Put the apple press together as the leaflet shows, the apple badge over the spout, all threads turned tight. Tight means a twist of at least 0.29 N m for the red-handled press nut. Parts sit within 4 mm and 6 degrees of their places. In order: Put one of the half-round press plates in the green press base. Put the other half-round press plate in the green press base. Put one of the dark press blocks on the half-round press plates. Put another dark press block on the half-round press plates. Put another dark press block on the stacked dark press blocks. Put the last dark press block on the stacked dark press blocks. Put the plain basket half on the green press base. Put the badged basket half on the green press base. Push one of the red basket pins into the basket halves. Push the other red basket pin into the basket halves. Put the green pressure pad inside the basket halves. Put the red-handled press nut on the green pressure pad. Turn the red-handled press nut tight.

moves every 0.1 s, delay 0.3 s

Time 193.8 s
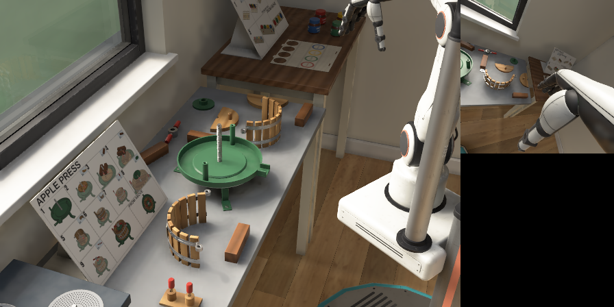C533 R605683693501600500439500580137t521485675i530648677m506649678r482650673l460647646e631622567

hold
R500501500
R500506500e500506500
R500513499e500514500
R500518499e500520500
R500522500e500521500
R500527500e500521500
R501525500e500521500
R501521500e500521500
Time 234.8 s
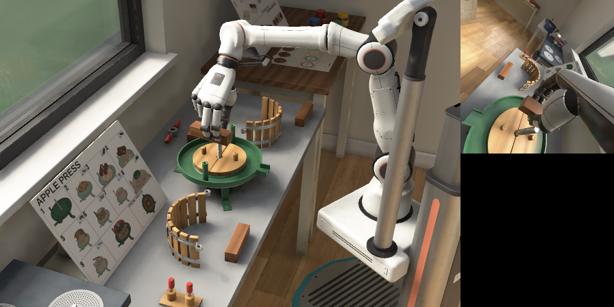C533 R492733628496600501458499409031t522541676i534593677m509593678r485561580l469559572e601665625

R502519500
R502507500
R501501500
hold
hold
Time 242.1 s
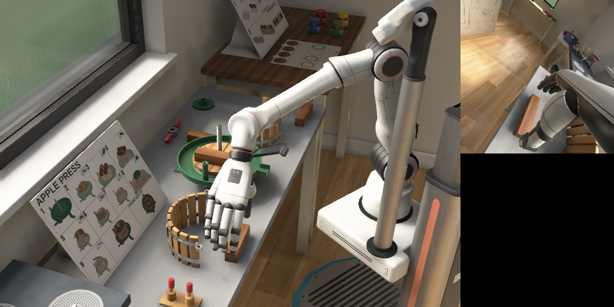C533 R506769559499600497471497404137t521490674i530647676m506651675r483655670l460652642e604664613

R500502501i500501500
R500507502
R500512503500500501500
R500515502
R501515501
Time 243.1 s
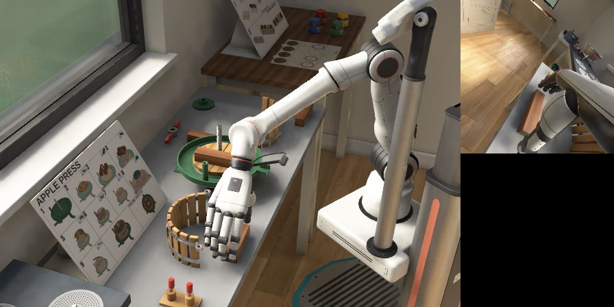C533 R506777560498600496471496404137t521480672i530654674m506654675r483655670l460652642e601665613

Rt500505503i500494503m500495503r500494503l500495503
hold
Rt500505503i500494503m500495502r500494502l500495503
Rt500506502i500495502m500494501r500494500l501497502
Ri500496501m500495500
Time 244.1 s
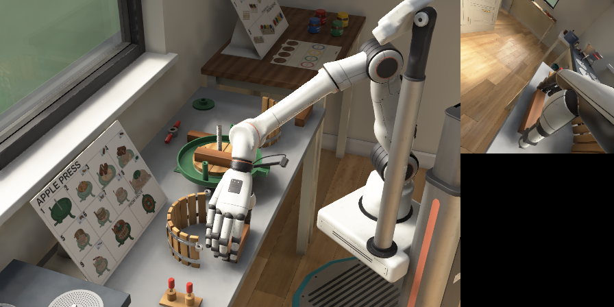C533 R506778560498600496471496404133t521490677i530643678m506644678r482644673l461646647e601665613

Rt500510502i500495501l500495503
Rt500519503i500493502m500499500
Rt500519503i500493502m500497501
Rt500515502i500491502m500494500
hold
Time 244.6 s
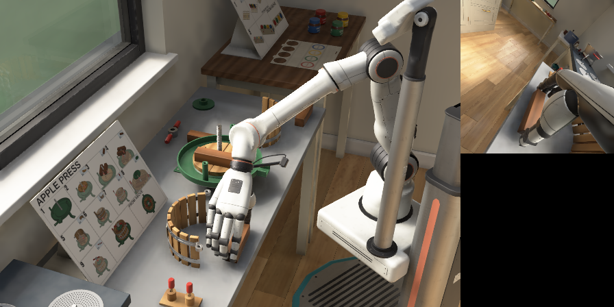C533 R506778560498600496471496404129t522493677i530644678m506642678r482639672l460641649e601665613

hold
hold
hold
R500496501
R501489501
R501484500
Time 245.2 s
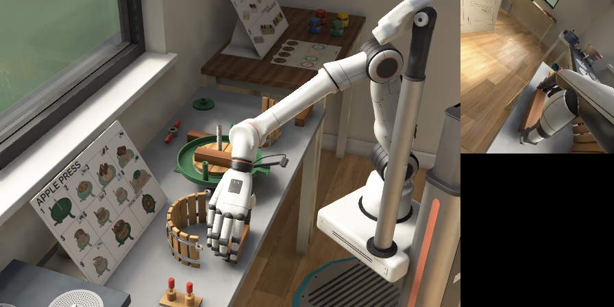C533 R506778560498600496471496404127t521495677i530644678m506642678r482639672l461637651e601665613

R501484500
R501489500
R500494501
hold
hold
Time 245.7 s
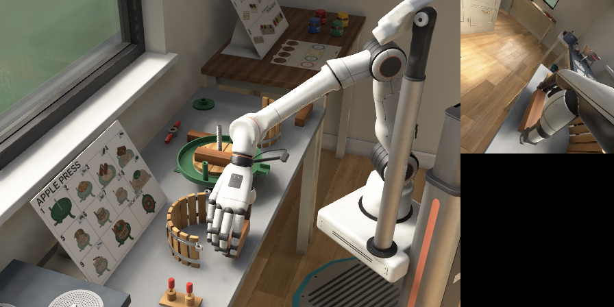C533 R506773560498600496471496404127t522495677i530644678m506642678r482639672l461637651e603664613

hold
R501499500
R501498500
R501491502500503500500
R501483506500507500500
R500475513500511500500
R499469521500514500500
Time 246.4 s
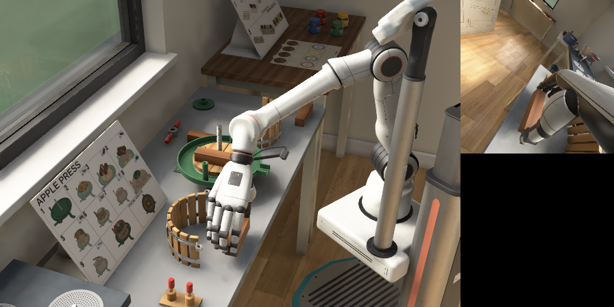C533 R506771560498600496471496404127t522495677i530644678m506642678r482639672l461637651e603664613

R497462530500518500500
R496458538501522500500
R496458542501523500500
R496460543501521500500
R495460547501521500500
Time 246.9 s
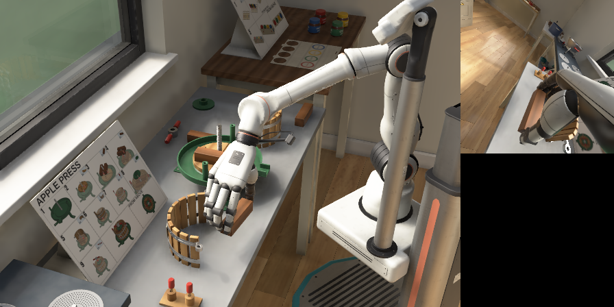C533 R505757569497600496449495414127t522495677i530644678m506642678r482639672l461637651e616662616

R494462548501520500500
R494465548502520500500
R494466550502520500500
R495468551501520499500
R494471553502521499500
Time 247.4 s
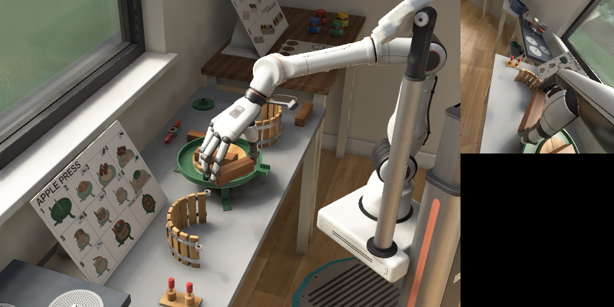C533 R502736593496600497419495442127t522495677i530644678m506642678r482639672l461637651e631662617

R494475554502522500500
R494479555502524500500
R494488555502525500500
R494498553502526500500
R495513544502525499500
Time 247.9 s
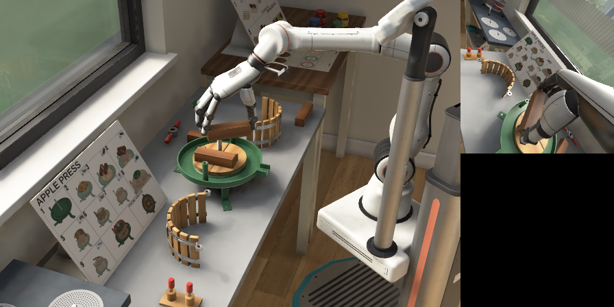C533 R499720621496600499402496479127t522495677i530644678m506642678r482639672l461637651e634662615

R496528537502524499500
R497544523502517500500
R499554512502511500500
R500553504
R501548501
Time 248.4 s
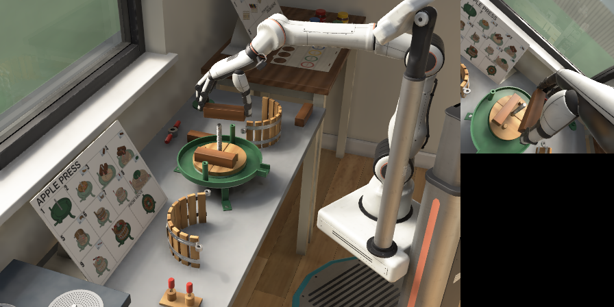C533 R496723647497600501404497526127t521495677i530644678m506642678r482639672l461637651e630662615

R501534499
R501522499501500501500
R501510500
R502503500
hold
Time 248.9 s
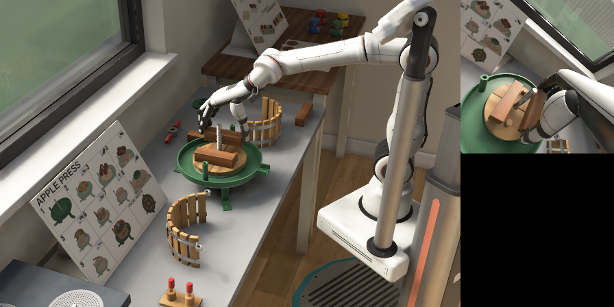C533 R495748650498600502407497535127t521495677i530644678m506642678r482639672l461637651e627662616

hold
R500503496
R499507493500499501500
R499509494
R500507498
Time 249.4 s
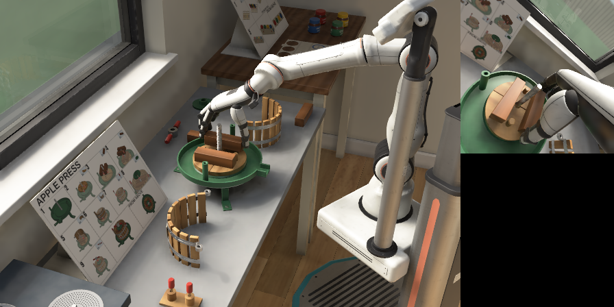C533 R495751650497600503407496535127t521495677i530644678m506642678r482639672l461637651e627662616

hold
R501500500t501513502i499492502m500494501
hold
hold
Rt501510502i499494502m500495501
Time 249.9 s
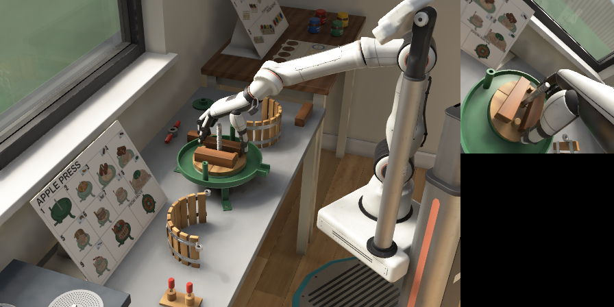C533 R494755648496600503406495535127t521495677i530644678m506642678r482639672l461637651e626662617

Rt500503500i500498500m500498500l500501500
Rt500499500i501500500m500501500
Ri501500500m500502500r500502500
Rt500500501i500503500m500503500r500503500l500502499
Rt500500501i500504499m500503500r500504500l500503499
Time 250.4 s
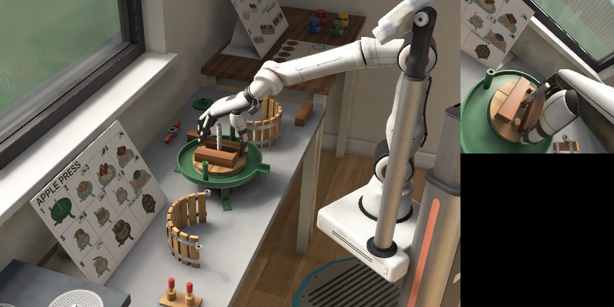C533 R494755648496600503406495535129t522493677i529645678m506642678r482639672l461637651e626662617

Rt500495499i500507497m500506499r500507500l500506497
Rt500488496i500509496m500509498r500513498l500511494
Rt500488495i500506497l499511494
Rt500493497i500502499r500506498
Rt500499499
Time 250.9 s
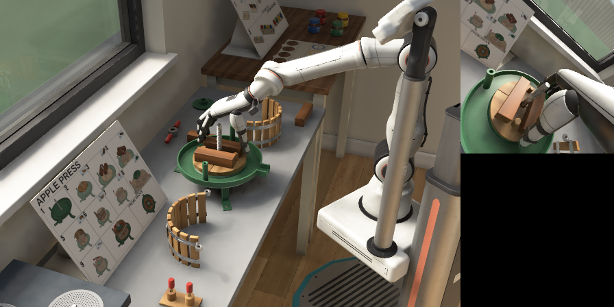C533 R495755648496600503406495535137t522489677i530649676m505648678r482645673l461641649e626662617

Rt502501500
hold
Rt499500500
R501498500t498500500
R501491500
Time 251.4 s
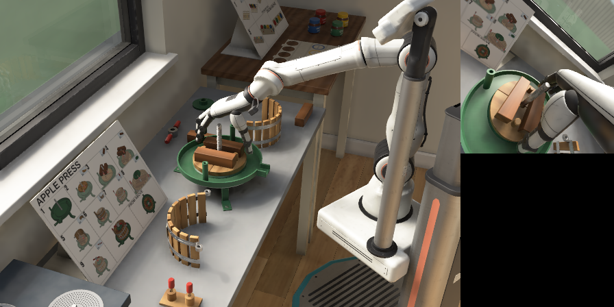C533 R494755648496600503406495535137t523480673i530653675m505653676r482654670l460650644e626662617

R502483501500501500500t499499499i500501499m500501499r500501500l500502499
R508478507500506500500
R515477516499512500500
R522480527499518500500
R529485537499523500500
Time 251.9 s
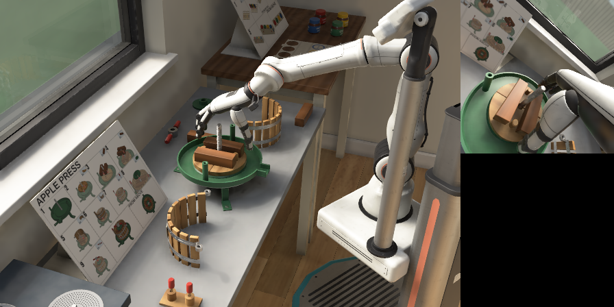C533 R495750648496600503407495536137t521480673i530653674m505654676r482654670l460651643e627662616

R534491542499523500500
R537494545500522500500
R538497546500521499500
R537499546500519499500
R537502545501518499500
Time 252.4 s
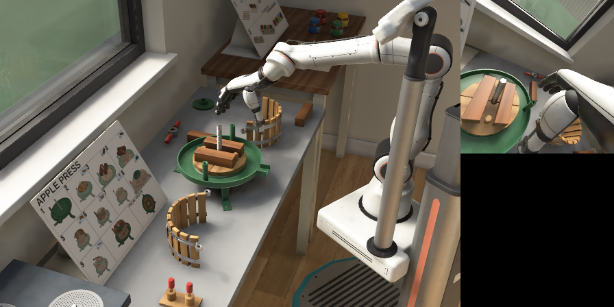C533 R509742666495600502427495568137t521479672i530654674m505654675r482655670l460652643e635662613

R537503545501517499500
R538504547501518500500
R538506546501518500500
R538508545501517499500
R537509545501517499500
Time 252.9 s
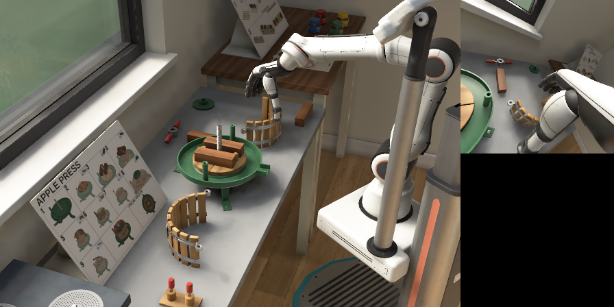C533 R529742691495600502455496589137t521479672i530654674m505654675r482655670l460652643e638663609

R537511546501518499500
R537514545501519500500
R536517544501520500500
R536519543502521500500
R534523541502522499500
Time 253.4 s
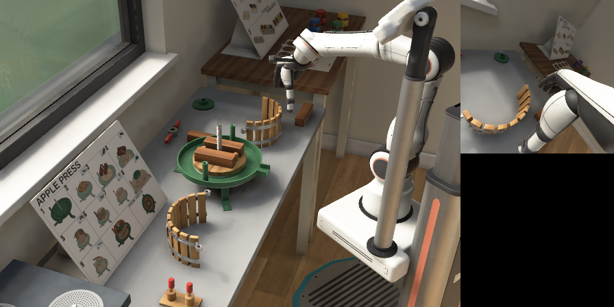C533 R547746713495600502483497598137t521479672i530654674m505654675r482655670l460652643e633662608

R531527537502523499500
R524531529501519500500
R517532520501514500500
R510526511502509499500
R505518504502505499500
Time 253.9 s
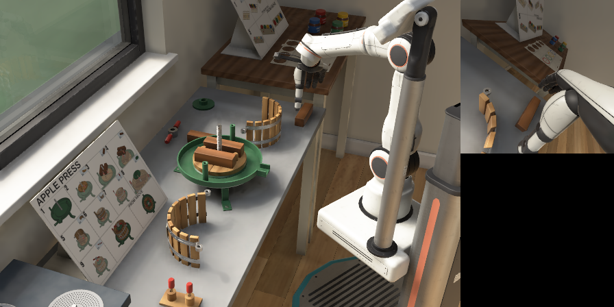C533 R566759737494600505526497596137t521479672i530654674m505654675r482655670l460652643e622662619

R502509501
hold
hold
hold
hold
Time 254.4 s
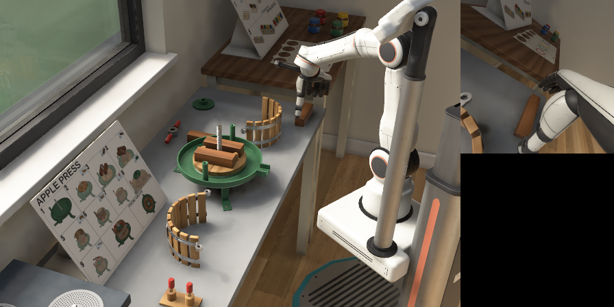C533 R570769742495600506537496593137t521479672i530654674m505654675r482655670l460652643e617663627

hold
R500500499
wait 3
R500504499
R500509499
R500513499
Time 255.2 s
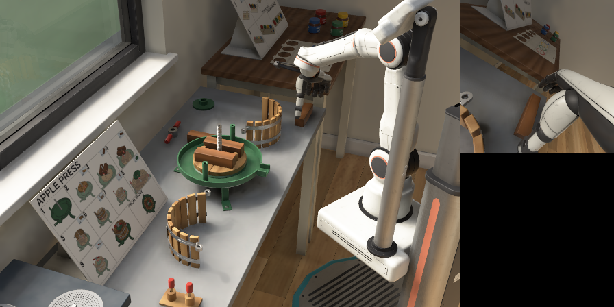C533 R570769741495600507537495593137t521479672i530654674m505654675r482655670l460652643e617663627

R500515499501500501500
R500513499
R501509499
R500504500
hold
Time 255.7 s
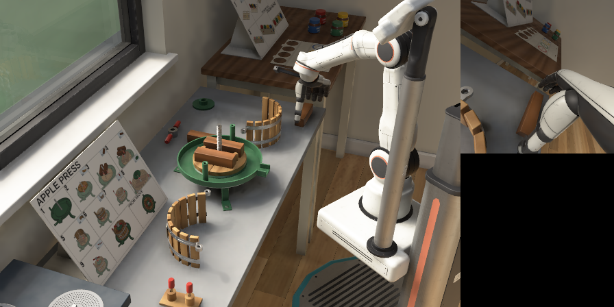C533 R569775741495600507537495593137t521479672i530654674m505654675r482655670l460652643e616663629

hold
Rt500502501i500498501m500497501r500496502l500495503
Rt500504503i500496503m500495503r500494502l500493504
Rr500494502
Rt500505503i500495503m500495502r500495501l500498501
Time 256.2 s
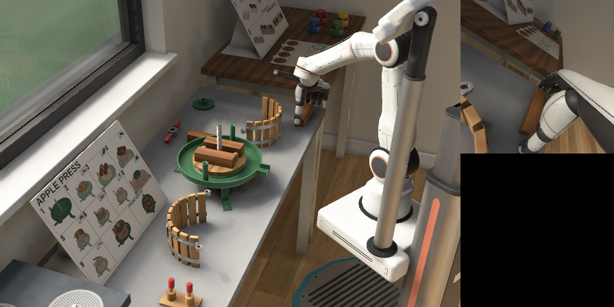C533 R569777741495600507537495593137t521479672i530654674m505654675r482655670l460652643e615663630

Rt500506502i500493502m500494500r500494500
hold
Rt500504501m500495500r500495500l500504498
Rt500506500i500494500m500495500r500494500
Rt500505500i500494500m500495500r500494500l500503498
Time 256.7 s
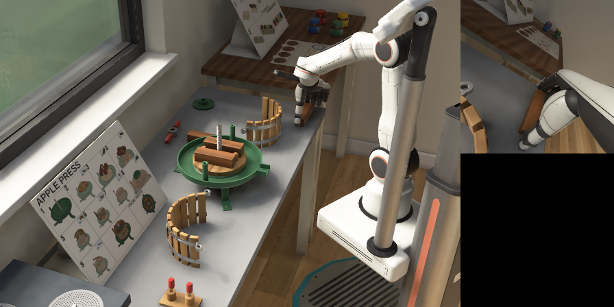C533 R569777741495600507537495593137t521486676i530646678m506646678r482645673l460645646e615663630

Rt500505500i500497500m500495500r500495500
Rt500502500m500499500r500496500l500499500
Rt500509502i500496501m500499500l500498501
Rt500515503i500491502m500497501l499497502
Rt500519503i500489502m500495500l499497502
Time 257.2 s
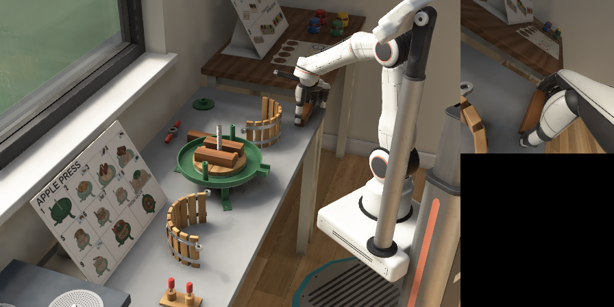C533 R569777741495600507537495593129t521491676i530641678m506640678r482637672l461646646e615663630

Rl499498501
Ri500489502m500494500l500499500
Rl500501500
Rl500508496
hold
hold
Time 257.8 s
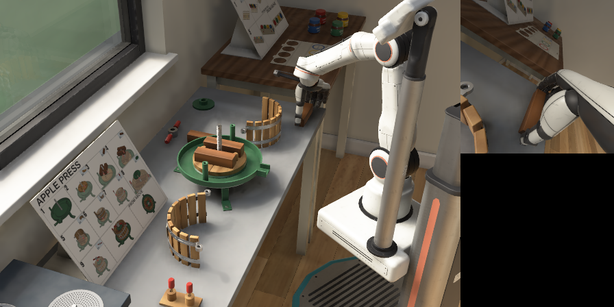C533 R569777741495600507537495593126t521494677i530641678m506641678r482635672l460640650e615663630

R501498499
R501492499
R501486500
R500484500
R500486499
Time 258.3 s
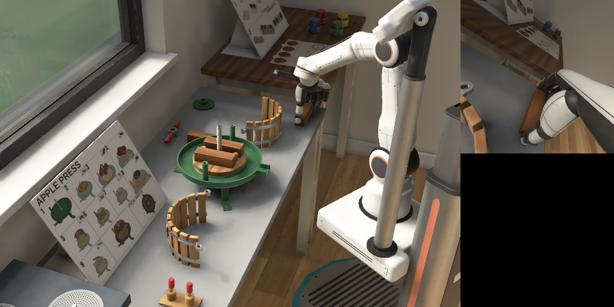C533 R569777741495600507537495593126t521494677i530641678m506641678r482635672l460647646e615663630

R501492499
hold
hold
R500499500
hold
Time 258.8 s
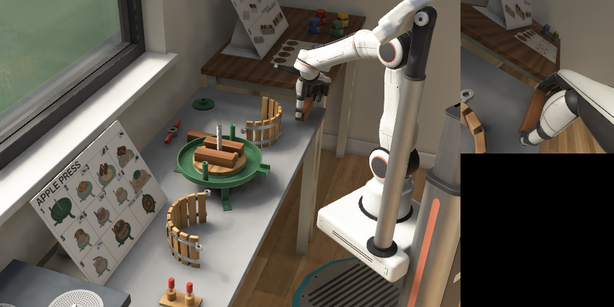C533 R569771741495600508537495593126t521494677i530641678m506641678r482635672l460647646e617663627

hold
R501491499
R501481499
R498470496
R494462490
R486460478
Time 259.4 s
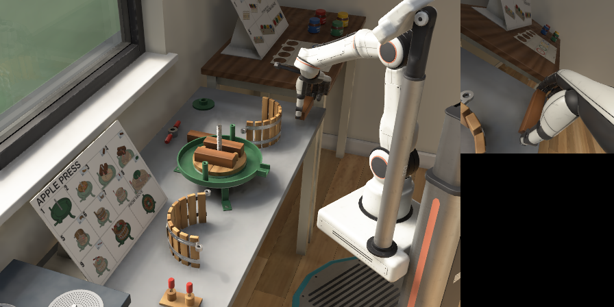C533 R569770741495600507537495593126t521494677i530641678m506641678r482635672l460647646e617662627

R478462467499499499500t502516502i499489502
R473469459
R470474455
R469480454
R468483452
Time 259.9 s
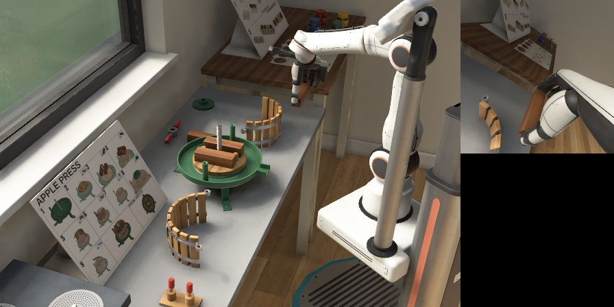C533 R562749730495600508537494593126t522494677i530641678m506641678r482635672l460647646e623662618

R468486451
R468488452t499516502
R467489451497499500500
R467491451
R467493451
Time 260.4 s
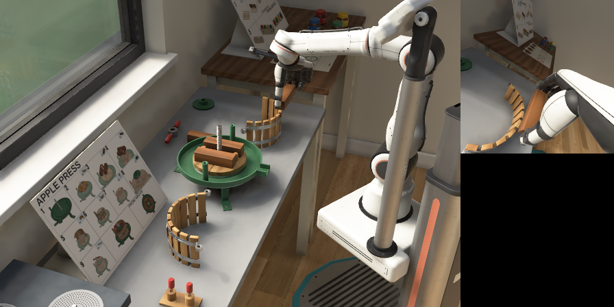C533 R545739705495599509537493593126t522494677i529641678m506641678r482635672l460647646e628662614

R467495450
R467496451
R468497452
R468499451
R468501451498499500500
